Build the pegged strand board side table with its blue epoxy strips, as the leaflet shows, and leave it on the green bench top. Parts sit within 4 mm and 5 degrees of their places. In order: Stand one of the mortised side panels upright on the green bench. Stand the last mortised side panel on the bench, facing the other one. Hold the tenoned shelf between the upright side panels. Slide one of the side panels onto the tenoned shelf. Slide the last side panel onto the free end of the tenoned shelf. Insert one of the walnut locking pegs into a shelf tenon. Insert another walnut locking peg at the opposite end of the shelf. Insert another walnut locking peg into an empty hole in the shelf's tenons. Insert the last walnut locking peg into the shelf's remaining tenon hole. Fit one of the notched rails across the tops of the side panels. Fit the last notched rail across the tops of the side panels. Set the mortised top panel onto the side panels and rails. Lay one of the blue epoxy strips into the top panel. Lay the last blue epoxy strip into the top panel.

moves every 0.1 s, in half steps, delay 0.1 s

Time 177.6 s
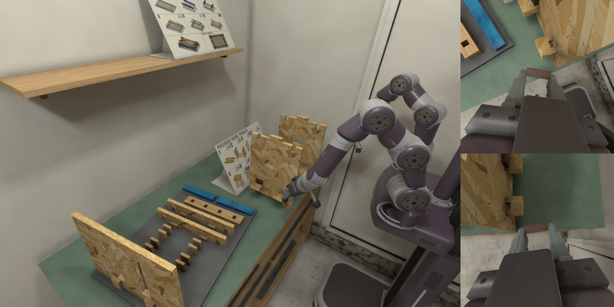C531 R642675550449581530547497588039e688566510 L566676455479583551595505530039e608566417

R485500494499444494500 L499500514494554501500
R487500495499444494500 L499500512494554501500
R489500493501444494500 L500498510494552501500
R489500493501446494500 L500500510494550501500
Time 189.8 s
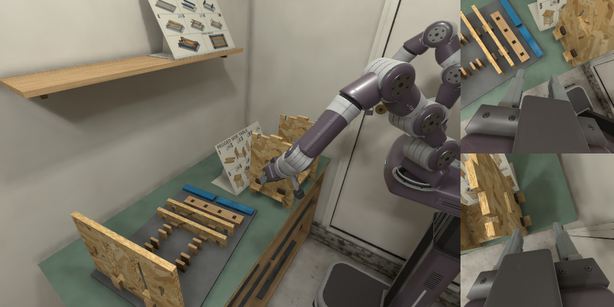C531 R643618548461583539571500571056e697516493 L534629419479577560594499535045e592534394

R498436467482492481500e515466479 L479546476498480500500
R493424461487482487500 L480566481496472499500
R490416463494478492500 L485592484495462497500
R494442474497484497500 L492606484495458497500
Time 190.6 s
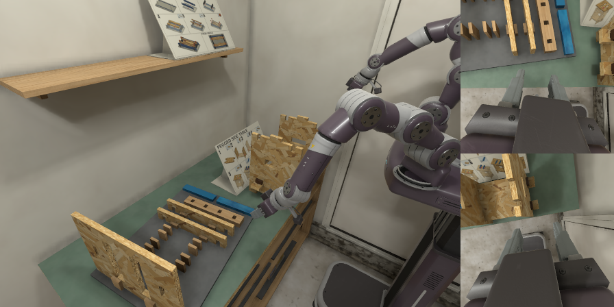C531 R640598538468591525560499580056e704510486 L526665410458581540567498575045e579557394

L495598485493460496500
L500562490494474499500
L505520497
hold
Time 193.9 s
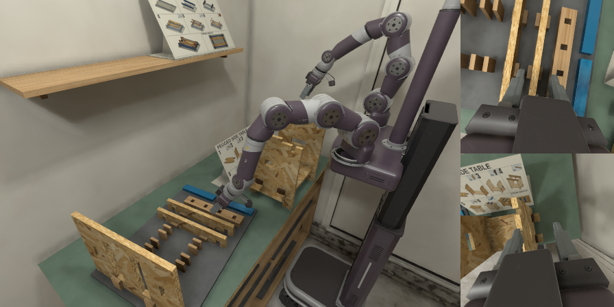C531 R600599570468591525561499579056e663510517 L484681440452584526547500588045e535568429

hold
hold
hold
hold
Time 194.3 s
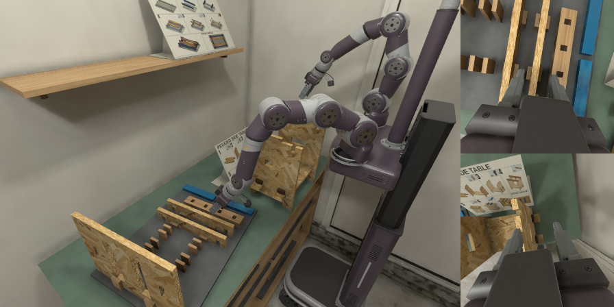C531 R600599570468591525561499579056e663510517 L483681440452584526547500588045e535568429

L487524509
L473552516
L469562519
L469558517
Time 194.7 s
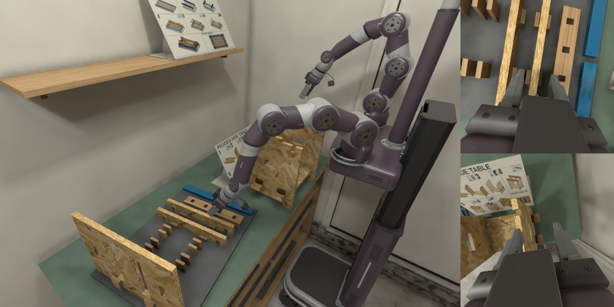C531 R600599570468591525561499579056e663510517 L480689442453584526547499588045e534574430

L474548514500498502500
L481536512
L483530510
L484526508500500502500
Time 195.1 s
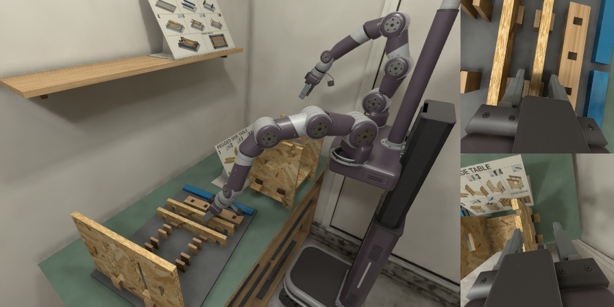C531 R600599570468591525561499579056e663510517 L474700445452584526547500588045e532589433

L490516506
hold
hold
hold
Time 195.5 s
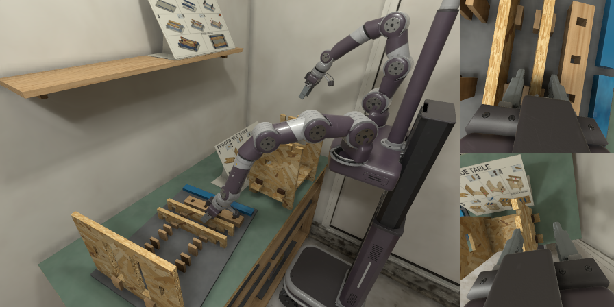C531 R600599570468591525561499579056e663510517 L472702446452584526547500588045e532592434

L504498501500500500460
L502498500500500500460
L502498500500500500470
hold
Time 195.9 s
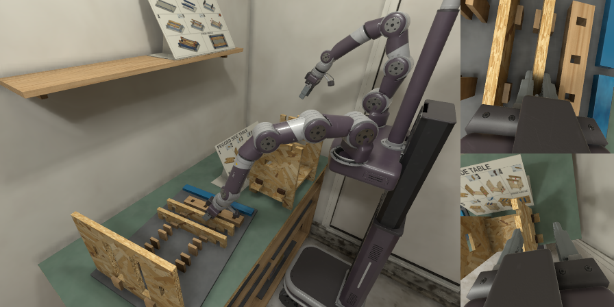C531 R600599570468591525561499579056e663510517 L472702446452584526547500588017e531592434

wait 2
R490512471501500502538 L502472500
R479526442503500505500 L502446500
R474532428504498507500 L502430500
R477530431502498507500 L507430504
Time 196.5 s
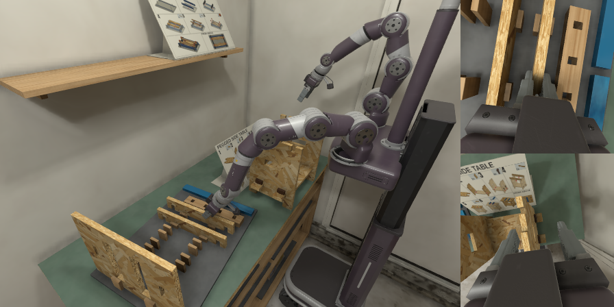C531 R597603563466590527561499579094e663510516 L472696446452584525547500588017e531583434

R486518454501498506500 L518426519501502502500
L529422534501506504500
R502502499 L543418545503508505500
L549416553503508505500
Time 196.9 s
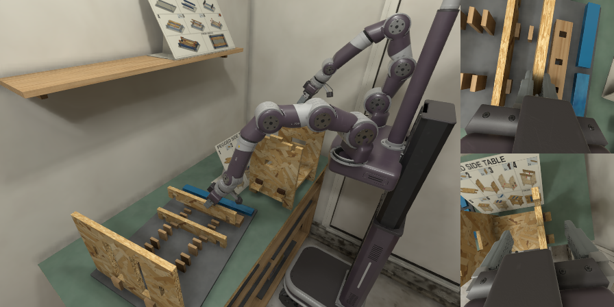C531 R594606555463589528560500580094e663511515 L476681451451583527549500587017e535567437

L551416553503512505500
L548414549503518503500
L542410539503528503500
L535404533503536503500
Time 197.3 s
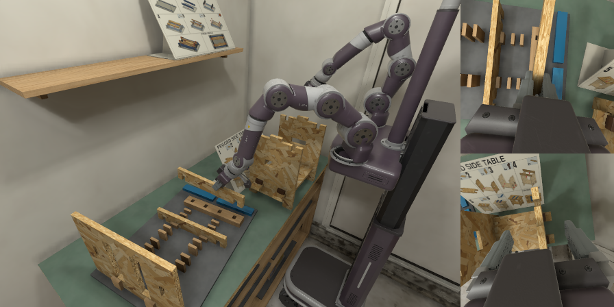C531 R594606555463589527560500580094e663511515 L485666460452582532556501583017e540554441

L529404525501544502500
L526400521501550502500
L525400516501552502500
Re484480508 L527398517501552502500e523468491
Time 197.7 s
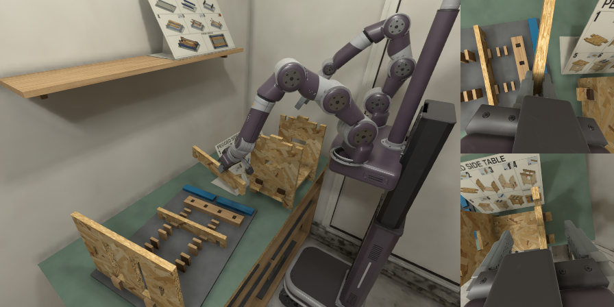C531 R594606555463589527560500580094e663511515 L492646466464581546579500562017e547539439

L529400515502552500500
L530400513500552500500
L530402513500552500500
R504496499500500500500 L533400516501554502500
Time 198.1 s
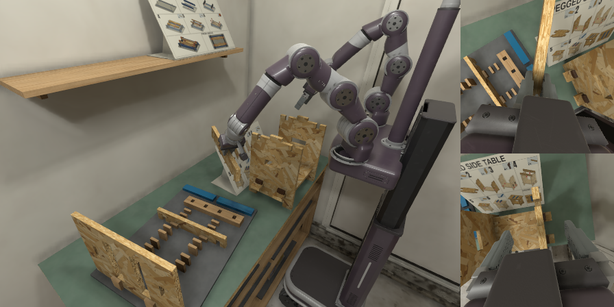C531 R594606555463589527560500580094e661509516 L499624469488581557598500522017e556527437

L538412521501550502500
L544426531500546500500
L553448546498540500500
L564466560498536501500
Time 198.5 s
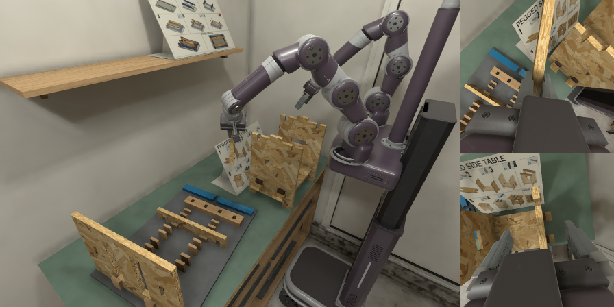C531 R594606555463589527560500580094e661508516 L506607474508582557599500486017e561522440

L572482571498532501500
L576490576498530501500
L578494578498528501500
L578496578498528501500
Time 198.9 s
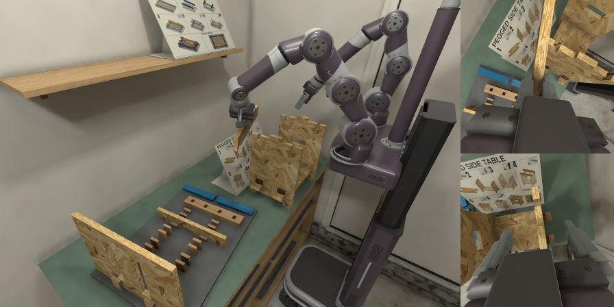C531 R594606555463589527560500580094e661508516 L521605489520584551593501464017e568519449

L578496578498528501500
L576496578498528501500
L574498575498524501500
L571500574500520500500
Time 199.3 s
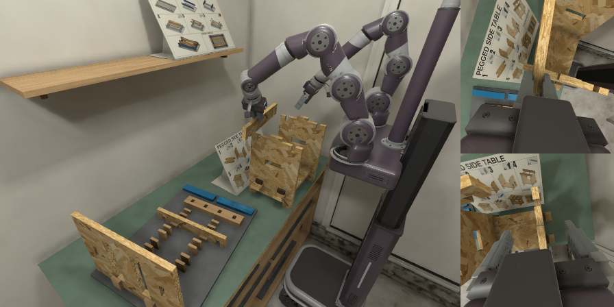C531 R594606555463589527560500580094e661508516 L536605506528586543584500446017e573517457

L565502571500514500500
L558506565
L555508563502502499500
L548508557
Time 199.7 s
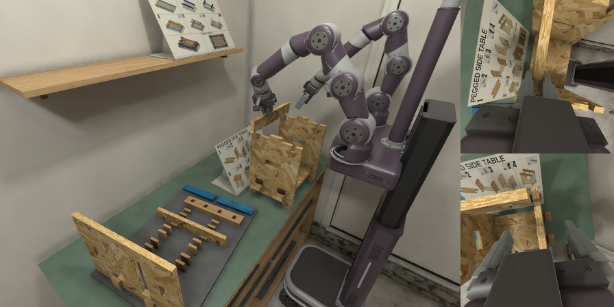C531 R594606555463589527560500580094e661508516 L549607521531587540579500439017e577518464

L530504536
L511500513
hold
hold
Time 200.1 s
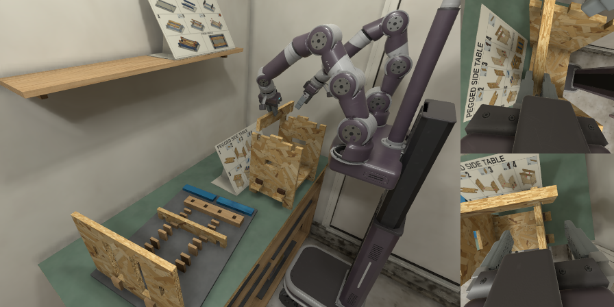C531 R594606555463589527560500580094e661508516 L554608527531586540579500439017e578518467

hold
hold
hold
hold
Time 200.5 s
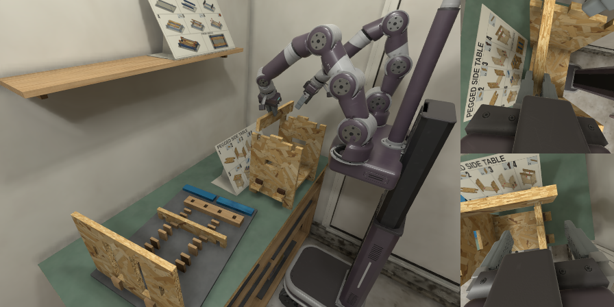C531 R594606555463589527560500580094e661508516 L554608527531586540579500439017e578518467

R500500498
hold
hold
hold
Re509512496 L501508494500502500500e500514498
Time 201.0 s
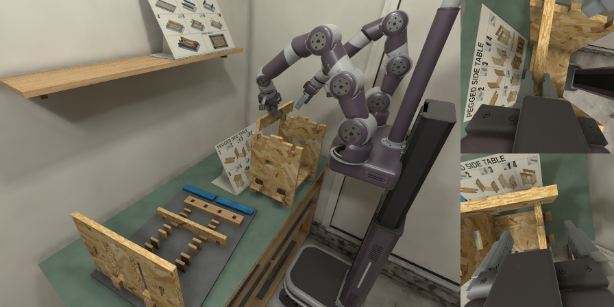C531 R594606555463589527560500580094e661509516 L553608527531586540579500439017e578518467

L502520492
L501520494
L501514496500500500500
L501516496
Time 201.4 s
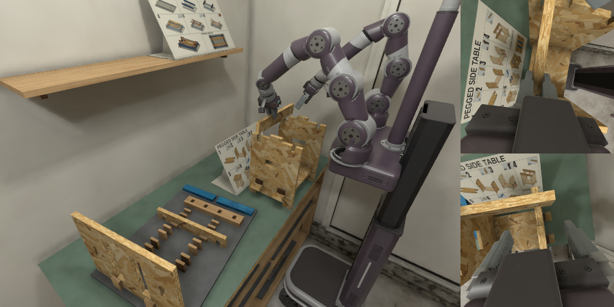C531 R594606555463589527560500580094e662510516 L553612526531586539579500438017e577521467

R502498499 L500514498
L500510498502500499500
L501506496
L501502494502500499500
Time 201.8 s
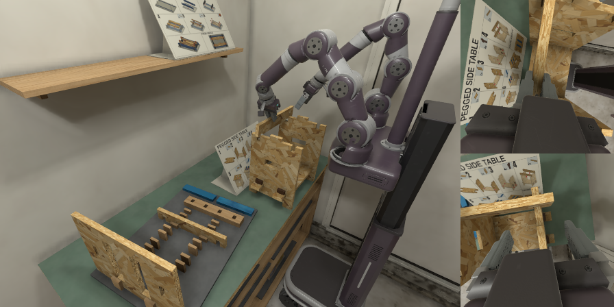C531 R594606555463589527560500580094e662510516 L553615526532586540578500438017e576522468

L499500494
hold
L499498496
L501502496502500499500
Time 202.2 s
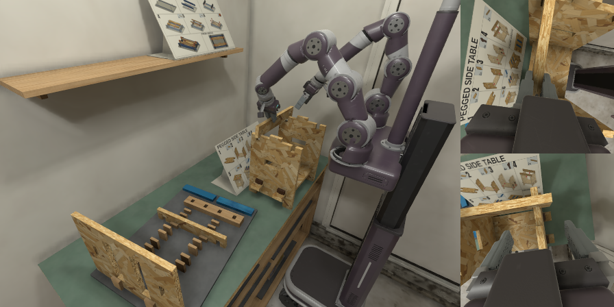C531 R594606555463589527560500580094e662510516 L553616526533585540579499438017e575522468

L500506498
L502504499502500499500
L502500499
hold
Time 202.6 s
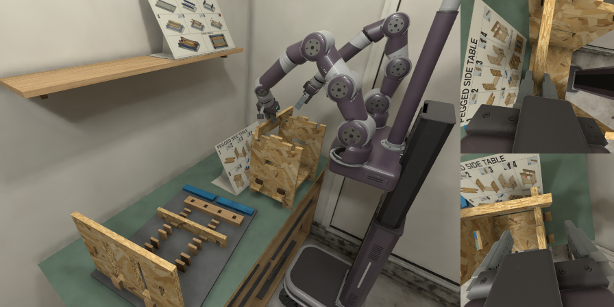C531 R594606555463589527560500580094e662510516 L553617526533584542578500438017e574523468

hold
L503510497
L502522499
L500522498
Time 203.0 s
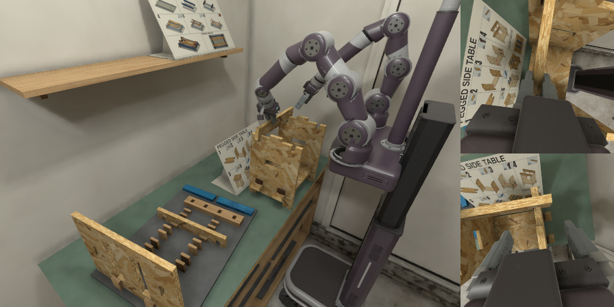C531 R594606555463589527560500580094e662510516 L553620526534584542579500438017e573524469

L500516498
L500510498
L500506498
L498502500
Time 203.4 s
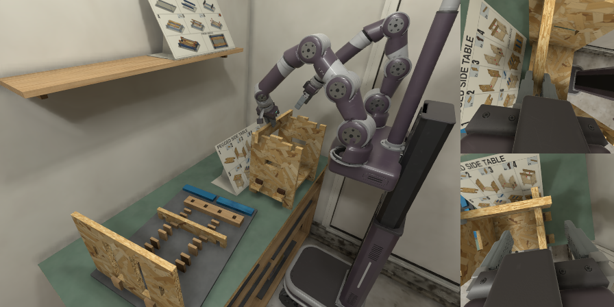C531 R594606555463589527560500580094e662510516 L553622526534584542579500438017e572525470

hold
L496504501
L493504502
L493504504
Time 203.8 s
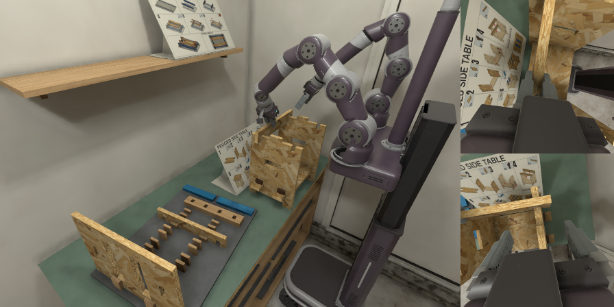C531 R594606555463589527560500580094e662510516 L552622526534584542578499438017e571526470

hold
L495504503
hold
hold
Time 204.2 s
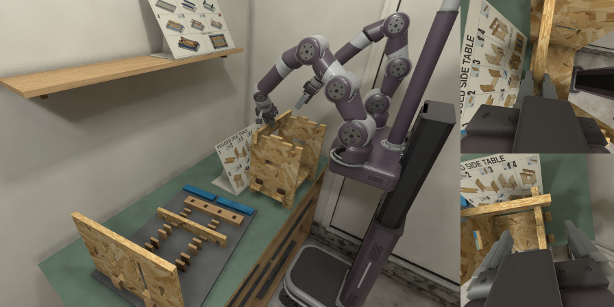C531 R594606555463589527560500580094e662510516 L552623527534584542578499438017e571527471

hold
L500500498
L503504497
hold
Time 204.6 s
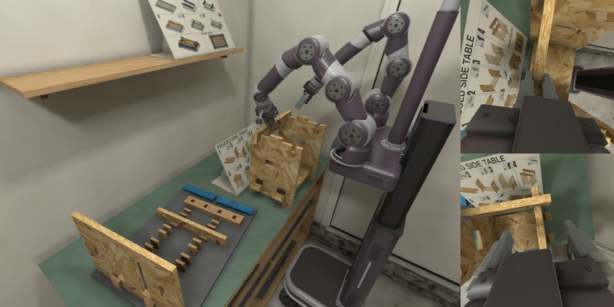C531 R594606555463589527560500580094e662510516 L552624527533584542578500438017e571527471

hold
hold
hold
hold
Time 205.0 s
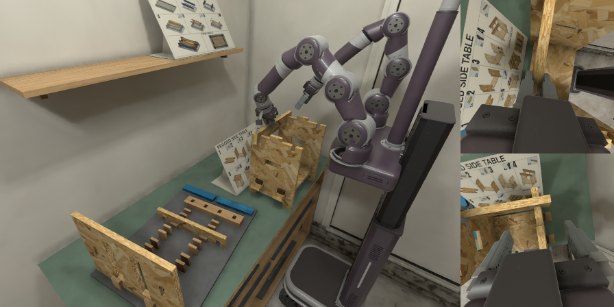C531 R594606555463589527560500580094e662510516 L552624527533584542579500438017e571527471

L501508496
L500518498
L500522498
L500518498
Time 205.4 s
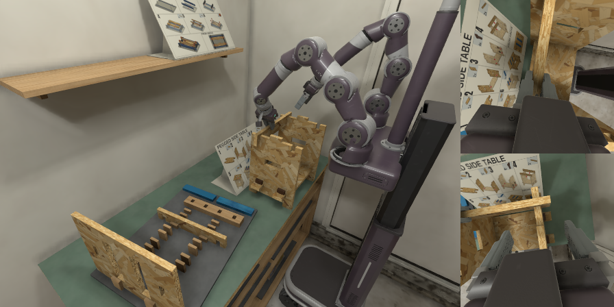C531 R594606555463589527560500580094e662510516 L552628527534584542578500438017e569529472

L502514499
L503510497
hold
hold
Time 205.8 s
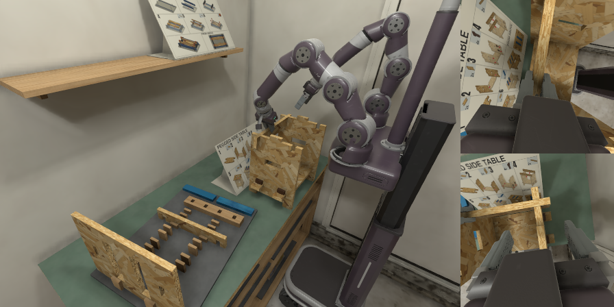C531 R594606555463589527560500580094e662510516 L552630527533585542578500438017e569530473

hold
L502502499500500500528
hold
hold
hold
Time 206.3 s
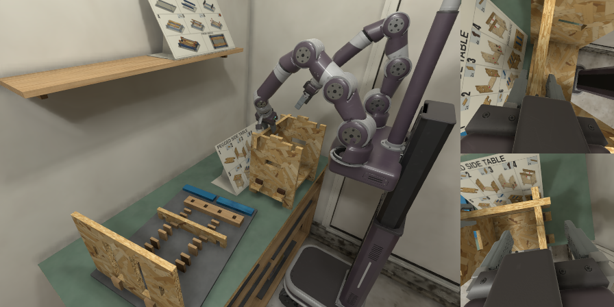C531 R594606555463589527560500580094e662510516 L552630527533585542578500438045e569530473

hold
hold
L493464486
L484430473
L476420463500498500500
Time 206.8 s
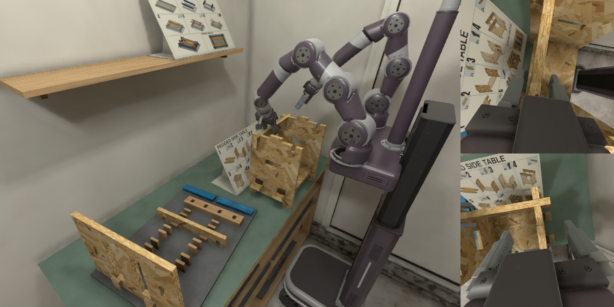C531 R594606555463589527560500580094e662510516 L551628526533585542579500438045e569528472

L471432458500494498500
L458458443502486499500
L445484427502480499500
L438502415502476499500
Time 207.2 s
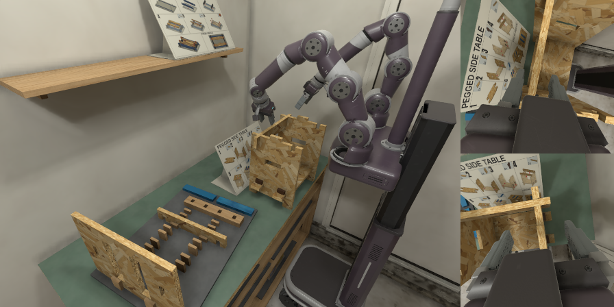C531 R594606555463589527560500580094e662510516 L543614515530584545583500444045e571522460

L435510410502472500500
L434510408504470501500
L437510411504472501500
L437512411502472500500
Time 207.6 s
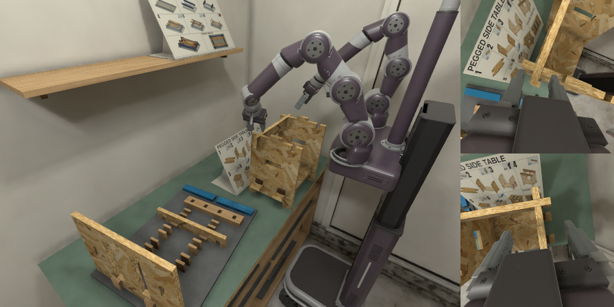C531 R594606555463589527560500580094e662510516 L529616496521582553592501462045e566523450

L435512410502472500500
L435510410502470499500
L434510408502470499500
L435510410504472501500
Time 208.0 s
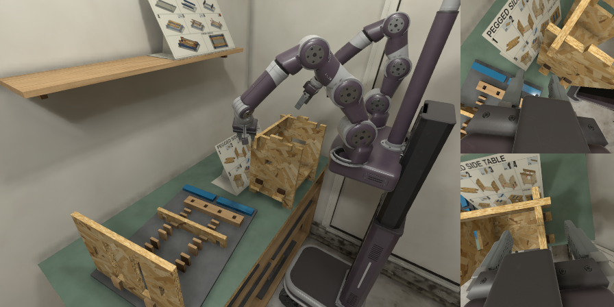C531 R594606555463589527560500580094e662510516 L517618480511581558598501480045e562525442

L435512410504472501500
L435512410502470500500
L435510410502470500500
L436510408504470501500
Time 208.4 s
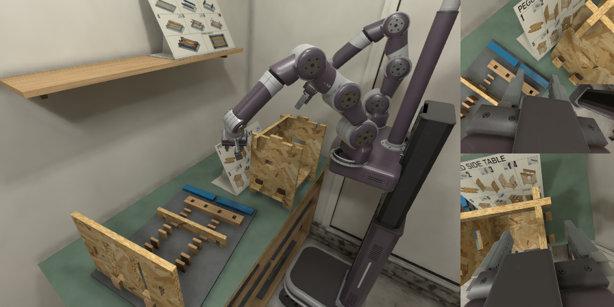C531 R594606555463589527560500580094e662510516 L501621458498579562600501503045e554532429

L435510410504470501500
L436516415502470500500
L442526422500468500500
L455546438500464500500
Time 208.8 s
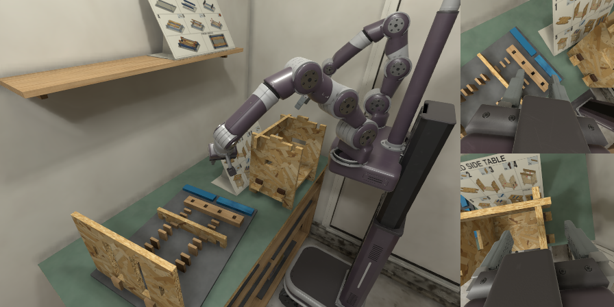C531 R594606555463589527560500580094e662510516 L488625440485577562597499524045e549540419

L466566453498462500500
L475586465496458499500
L483598477494456499500
L490606483493456496500
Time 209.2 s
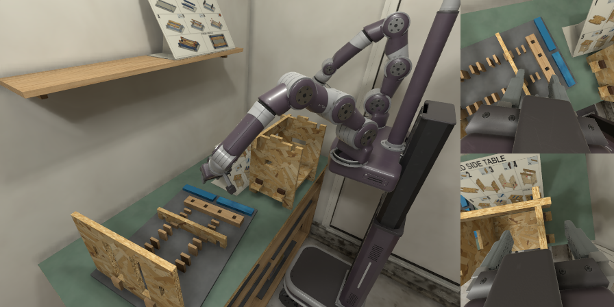C531 R594606555463589527560500580094e662510516 L480641430470578554586498550045e545549416

L490608483493456496500
L490610481493456496500
L492610482493456496500
L494610482493456496500
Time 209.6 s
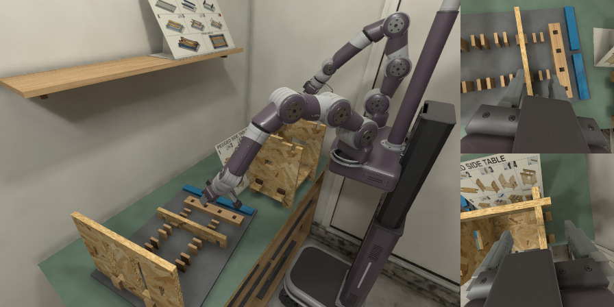C531 R594606555463589527560500580094e662510516 L478661427459581542570498572045e541558416

L495600485495458497500
L498562489497472497500
L503522497
hold
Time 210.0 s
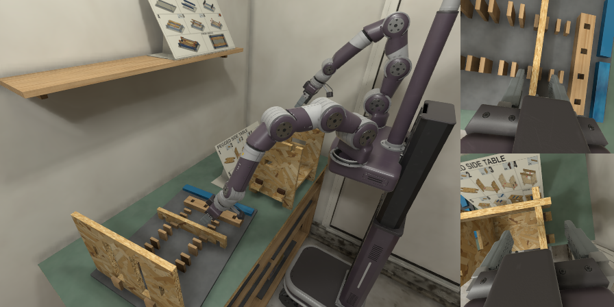C531 R593606555463589527560500580094e662510516 L476681424452584526547499588045e537572418

L504498501
hold
hold
hold
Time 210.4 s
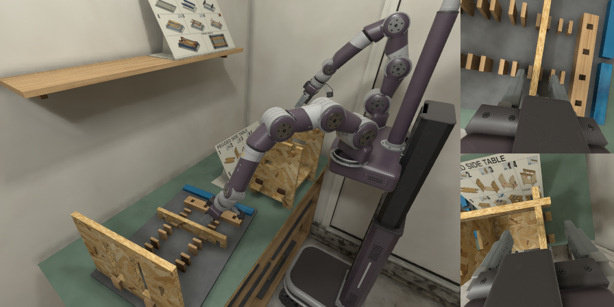C531 R594606555463589527560500580094e662510516 L476681424452584526547500588045e537573419

L501498502
hold
hold
hold
L488524507
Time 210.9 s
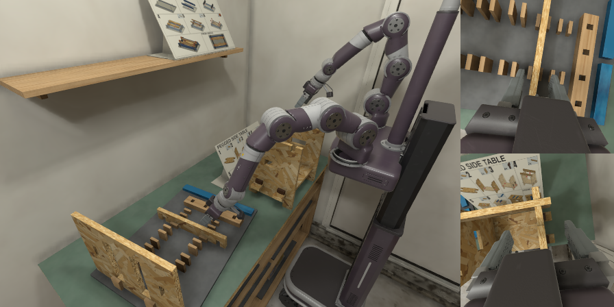C531 R594606555463589527560500580094e662510516 L476681424452584526547500588045e537573419

L473550516
L467562519498500501500
L467560519
L471550518
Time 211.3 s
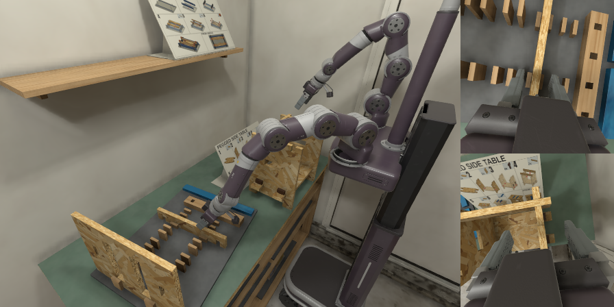C531 R593606555463589527560500580094e662510516 L470692427452584525547500588045e535583421

L478538515
L481530512
L484526508
L490516506
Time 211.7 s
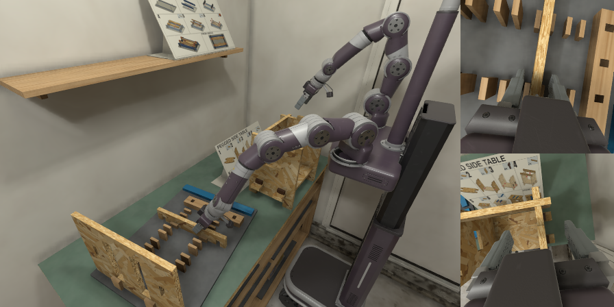C531 R594606555463589527560500580094e662510516 L465702430452584525547500588045e533597424

hold
hold
hold
L502496500
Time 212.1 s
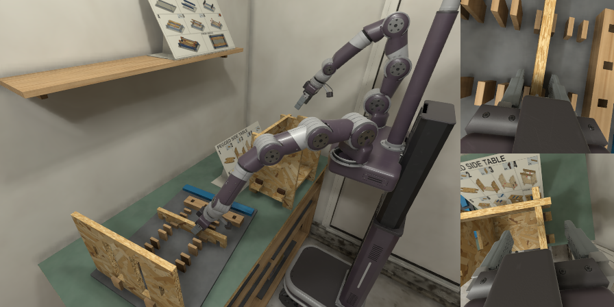C531 R594606555463589527560500580094e662510516 L464703431452584525547501588045e533598424

L502498500500500500460
L502498500500500500460
L502498500500500500460
L502496499500500500483
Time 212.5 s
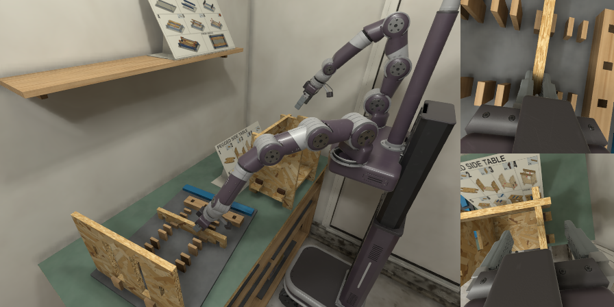C531 R594606555463589527560500580094e662510516 L464703431452584525547500588017e533598424

hold
hold
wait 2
R540484470491500487500 L502470500
R574468440480500473500 L502444500
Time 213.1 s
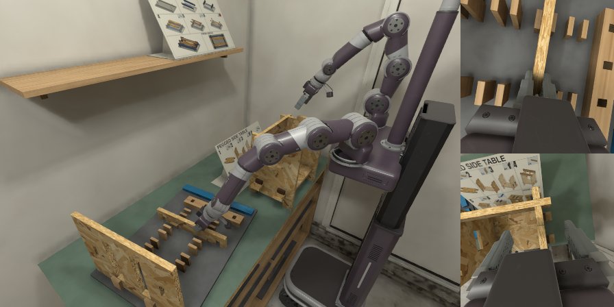C531 R594606554465590527560500580094e665510514 L465702431453585525547500588017e533596424

R590460425475500467500e558486473 L504430501
R587464430476500470500 L509428504
R555478458484500480500 L525428516501500502500
R522492485 L542426529501498502500
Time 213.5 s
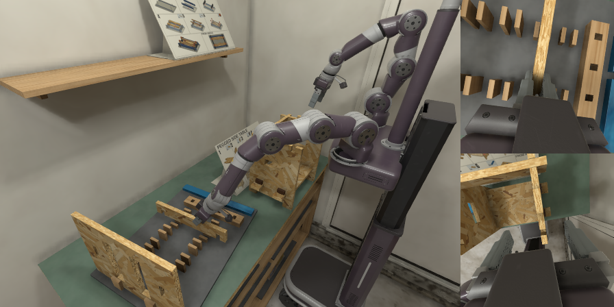C531 R611598540484598512560500580094e676508510 L465688431452584525547500588017e533581425

L556424540501496502500
L565424544503496503500
L570424543503500503500
L567422539503506503500
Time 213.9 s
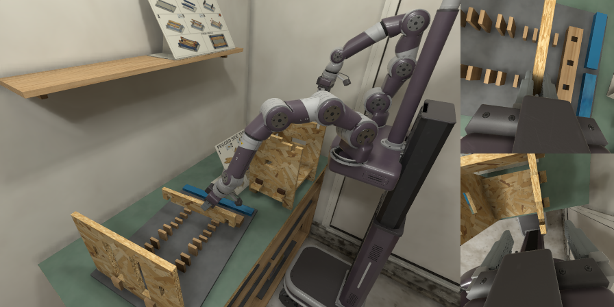C531 R612598539486599511560500580094e675508510 L477673439449582524544501590017e541562430

L560420531503516503500
L552416523501526502500
L544414513501540502500
L540410505501548502500
